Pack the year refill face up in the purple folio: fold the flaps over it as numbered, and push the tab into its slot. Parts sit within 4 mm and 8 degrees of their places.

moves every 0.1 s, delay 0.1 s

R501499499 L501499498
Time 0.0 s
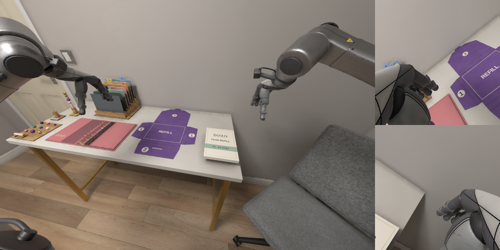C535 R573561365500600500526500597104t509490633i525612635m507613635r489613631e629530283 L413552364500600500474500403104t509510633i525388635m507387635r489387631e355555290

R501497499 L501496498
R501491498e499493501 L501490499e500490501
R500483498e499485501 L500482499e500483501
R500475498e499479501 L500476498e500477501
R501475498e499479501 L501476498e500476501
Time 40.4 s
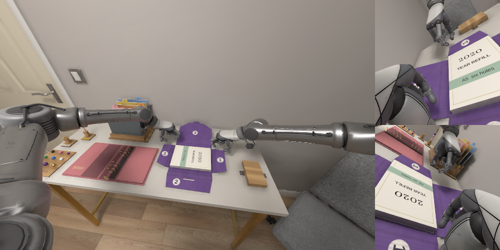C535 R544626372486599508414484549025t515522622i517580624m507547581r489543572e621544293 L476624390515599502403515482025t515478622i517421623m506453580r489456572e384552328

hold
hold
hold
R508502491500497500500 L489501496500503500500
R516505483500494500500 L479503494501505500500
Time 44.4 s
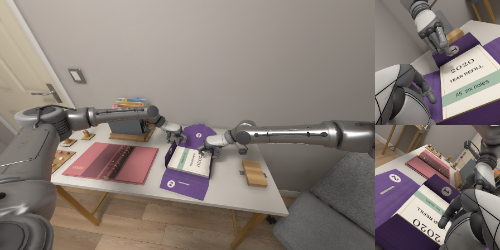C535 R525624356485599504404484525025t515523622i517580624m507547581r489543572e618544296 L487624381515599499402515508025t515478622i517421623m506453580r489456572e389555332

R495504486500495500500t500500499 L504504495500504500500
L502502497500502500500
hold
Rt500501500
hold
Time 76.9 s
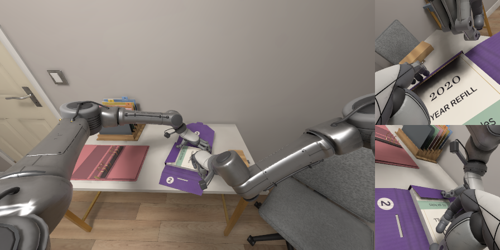C535 R511622336494599513451486586009t517533622i518569624m506546580r489544571e606535303 L506633373501600500404501529104t506539615i525357612m506358613r489357608e410556342

R505499514498480500500 L498500500
R505500514499480499500 Lm500501500
R504500513499480499500 L498500499
R503501513499480499500 L498500499t500500499
R502504513499480499500 L499500499500500499500
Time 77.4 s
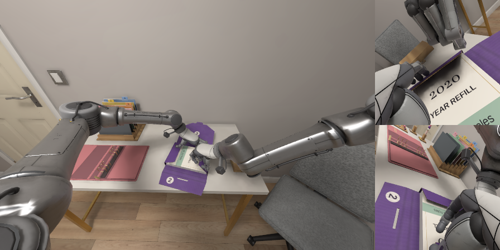C535 R514621343492599507423489562010t517532622i518570624m506547580r489543571e609528300 L505633373501600500404501529104t506539615i525357612m507358612r489357608e409556342

R501508512499481499500 L499501499499500498500i499501500
R500513511499483499500 L500502499499500497500
R498516508499487498500 L501502499499500497500t500501499i500501500
R498517504499493497500 Lm500500501
R499516501498498495500 L500501499500500498500t500501499
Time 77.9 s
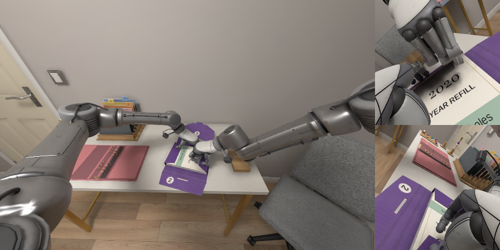C535 R514627350493600503406492534010t517532622i518570624m506547580r489543571e601526304 L505633373504600499404504529104t506539615i525358612m507358612r489357608e408557342

R499513500497499490500 Lm500499500
R499508500497500488500 L500501499
R499503500 L500501499499500499500
Rt500499501
Ri500501501
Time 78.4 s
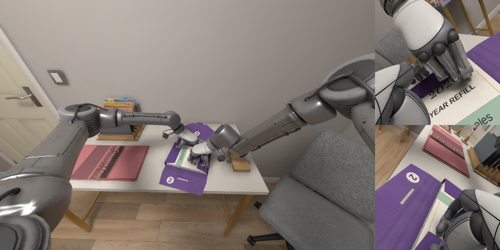C535 R515632350506600498405506532010t517532622i518569623m506547580r489543571e587520309 L506633373505600499404505529104t506540614i525358612m507357612r489357608e409558342

R502502499
hold
hold
R503502498i499501501 L501501498
R506502497 L502501498
R509502497500500501500 L503501498
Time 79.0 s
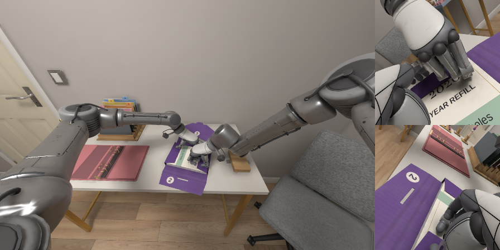C535 R514632350506600498405506532010t517532622i518570623m506547580r489543571e587520309 L506633373504600499404505529104t506540614i525358612m507357612r489357608e409558342

R509502496t500498501 L504501497
R509502496500500501500i500500501 L504501497
R509502496500500501500i500499501 L504501497
R508503497
Ri500497501
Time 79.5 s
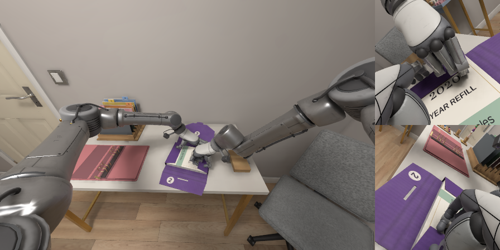C535 R518632349504600498405505532012t517532622i518572624m506547580r489543571e592520307 L507633373504600499404504529104t506540614i525358612m507357612r489357608e409558342

Ri500496500
R503503498
Ri500496500
Ri501495499
hold
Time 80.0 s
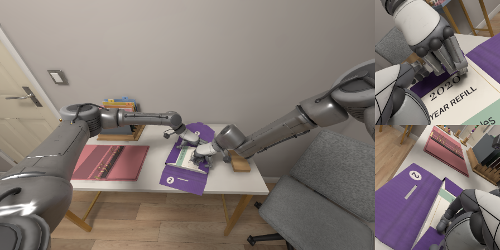C535 R519632349504600498405504532012t517532622i517572624m506547580r489543571e593520307 L507633373504600499404504529104t506540614i525358612m507357612r489357608e410558342

Ri501495499
Ri500494499
hold
hold
Ri501494499
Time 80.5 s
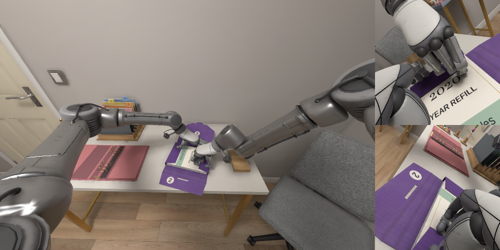C535 R519632349504600498405505532012t516531622i518571624m506547580r489543571e592520307 L507633373504600499404504529104t506540614i525358612m507357612r489357608e409558342

hold
R503503498501500501500t500501500 L502501498t500500501
R505502498501500503500 L503501498
R506502498501500503500i500494498
hold
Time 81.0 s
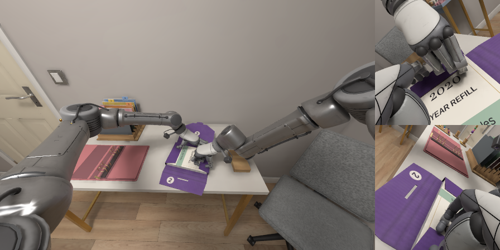C535 R519632349503600499405503532012t516531622i518570625m506547580r489543571e595522306 L507633373504600499404504529104t506540614i525358612m507357612r489357608e410558342

Rt500502500
Ri501494498
hold
R501502499
R499502499t500502500 L502502498500500499500
R497501499i500494497 L501502498500500500500
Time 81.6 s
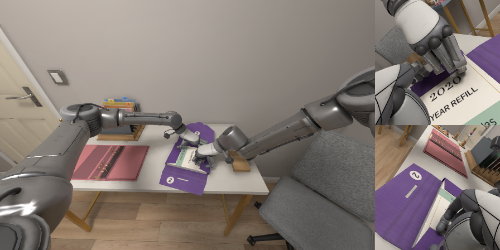C535 R519632349501600499405502531011t517531622i518570624m506547580r489543571e596523306 L507633373504600499404504529104t506539615i525358612m507357612r489357608e410558342

R496501500 L501503498t500499500
L501504498500500501500
R499501499 L500506498501500504500
Ri499503502 L500506498501500504500
Ri499504502
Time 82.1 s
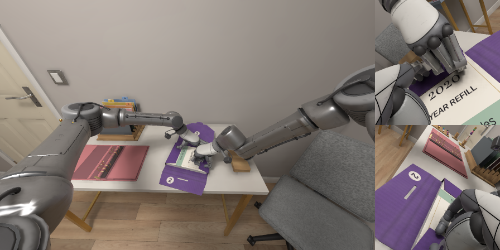C535 R518632349502600499405502532007t517533622i519565622m506547580r489543571e595523307 L507634373500600501404499529104t506540614i525358612m507357612r489357608e411557343

Rt500500501
Ri499504502
Ri499504502
R499501499t500499501i499505502 L500504499m499501502
R497501500 Lt500500499m499502502
R497498500500501502500i499505502 L499504499t500500499
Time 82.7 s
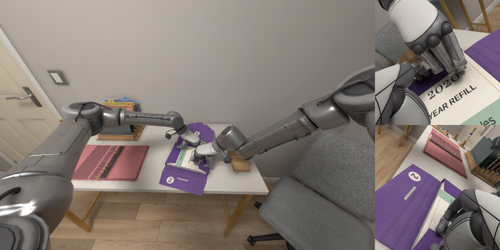C535 R518632349501600500405502532010t517532622i518570624m506547580r489543571e595523307 L507635373499600501404499528104t506539615i525358612m507356611r489357608e411556343

R498492500501502503500i500500499 Lt500500499m499502502
R500490500501502503500i500498499 Lt500500499
Lt500500499m499503503
Rt500500499
Ri500499500
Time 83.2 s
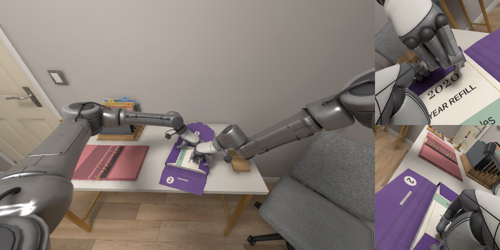C535 R517629350498600500406498533011t517532623i518570624m506547580r489543571e597523306 L507635373499600501404499529104t506539615i525358612m507356611r489357608e411556343

Lm499504503
R500497497501504501500t500497500i500502500
R499494493502512502500t499493500i499506500
R499492490502517504500t499491500i499509499
R498491489502519504500i499507500e522515492 Lm499505504
R497492489502519504500e519515493
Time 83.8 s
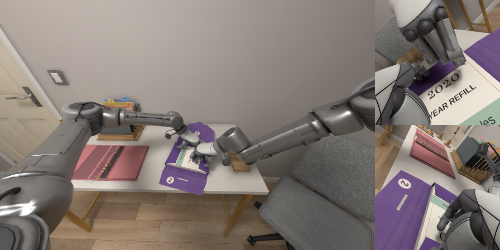C535 R516628348496600502410496544017t516528622i517574624m506547580r489543571e604526303 L507635373499600501404499529104t506539615i525358612m507356611r489357608e411556343

R496494488503519504500e515517495
R495496487503519503500e510518498
R493497486503519502500 Le505499502
R491498485502518502500 Lm499505504
R491498485503518502500
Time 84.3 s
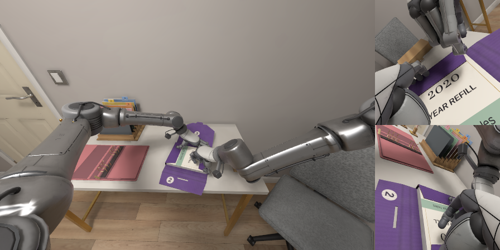C535 R514624342492599509432488572025t515523622i517579624m506547580r489543571e610534301 L507634373500600501404499529104t506539615i525358612m507356612r489357608e411556343

R492499485503519502500 Lt500501500m499506504
R492500484503519501500
R492501484504519501500e477516515
R492502483505519501500
R493502483505519500500 Lm498507503
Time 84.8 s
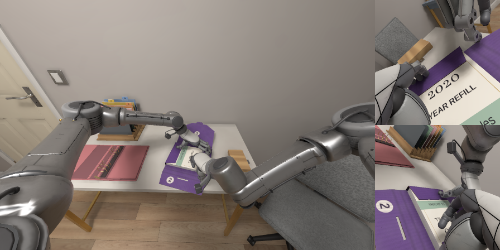C535 R509624334493598518464481591025t515523622i517579624m506547580r489543571e603544307 L507635373500600501404499529104t506539614i525358612m507356612r489357608e411556343

R493503483504519500500
R493503483505518500500e463523514
R494505484505518500500
R494511484507518500500 Lt500501499m499505504
R495521485509517499500e457538506
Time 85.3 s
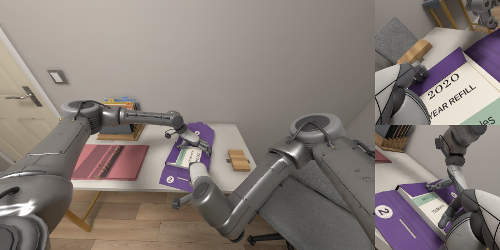C535 R506624326499596528498472596025t515523622i517579624m506547580r489543571e586556314 L507633373499600501404499529104t506539615i525358612m506358612r489357608e411555343

R497522488508512498500e462524504
R498512494 Lt500501499
Lm499504504
hold
R501500500500500500500
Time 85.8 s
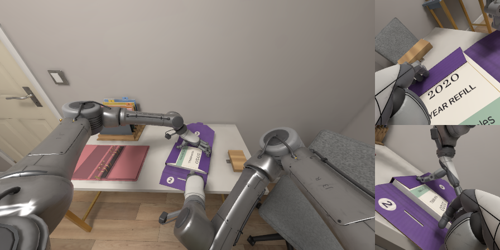C535 R504632322505593537514463592025t515522622i517579624m506547580r489543571e572568316 L507635373500600501404500529104t506540614i525358612m506358612r489357608e411556343

R501500499
R506508497503500500500e491492502
R513517496506500499500e480482505 Lm499504503
R515517500506500499500e488489503
R512511507504500499500e506503499
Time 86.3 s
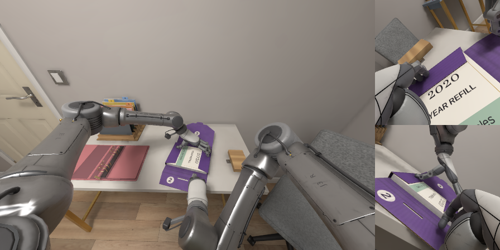C535 R508636321506590542513457589025t515522622i517579624m506547580r489543571e568564317 L507634373500600501404500529104t506540614i525358612m506358613r489357608e411556343

R509504510e514503498 Lm499504503
R506497511499500500500
R503489509495500501500
R500483506492500501500 Lm498503503
R499478508488501502500e520470499
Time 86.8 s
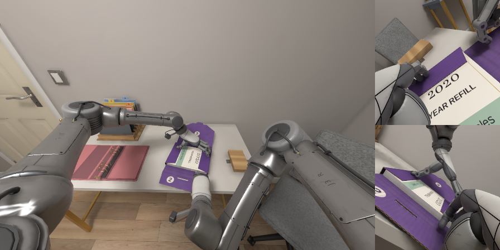C535 R511636326506591540513460590025t515522622i517579624m506547580r489543571e573562317 L507635373500600501404500529104t506540614i525358612m507358612r489357608e411556343

R498475512485500502500e523463498
R498473518485500502500e525462495
R498472524487500502500e522466493
R499476529491500502500e517472493
R501480532495500501500t501503500e514479494
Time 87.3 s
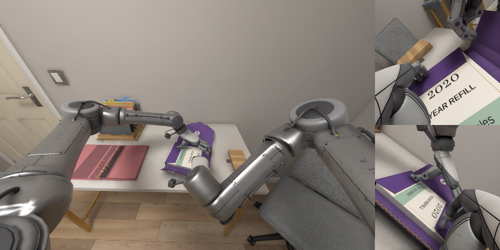C535 R509623335503599517515483597027t515520622i517579624m506547580r489543571e584545315 L507634373500600501404500529104t506540614i525358612m506357612r489357608e411556343

R503487531497500501500e511486495
R504493529496500501500t501504500e510491496
R501500513493500502500t501504499e506496498
R498506494490500502500t501504499
R496511481489500502500
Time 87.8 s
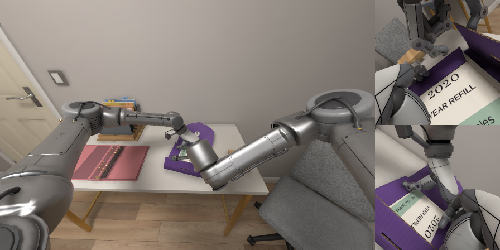C535 R510620346501600508515492599025t515522623i517579624m506547580r489543571e589538313 L507635373500600501404500529104t506540614i525358612m506357612r489357608e411556343

R495516478487500502500 Lt500500499m499504503
R497520479485500502500 Lm499504502
R501521481485500502500
R502514487490500501500
Rt500500501 Lm499504503
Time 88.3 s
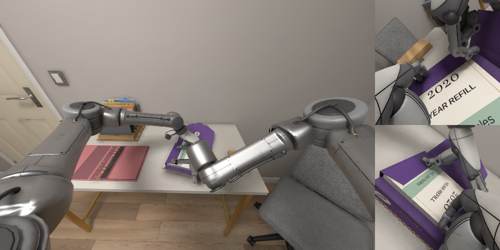C535 R508630334497598481515519597023t515524622i517579624m506547580r489543571e589543313 L507635373500600501404499529104t506540614i525358612m506357612r489357608e411556343

R501500499499500500500t500499501
Rt500499500 Lt500500499
Rt500501500i500498500 Lt500499500
Rt500501500i500495500 Lt500499500
Ri501495500 Lm500504504
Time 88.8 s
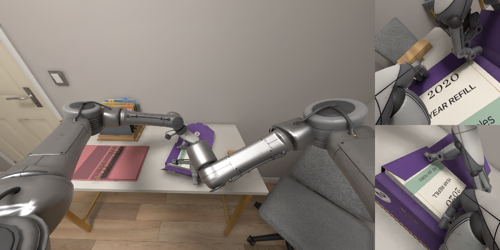C535 R508630334497598480515521597023t515523622i517578624m506547580r489543571e590543313 L507635373500600501404499529104t506540614i525358612m506357612r489357608e411556343

Ri501495500
Ri501495500
Ri500495500
Ri500495500 Lm499505503
Ri500494500
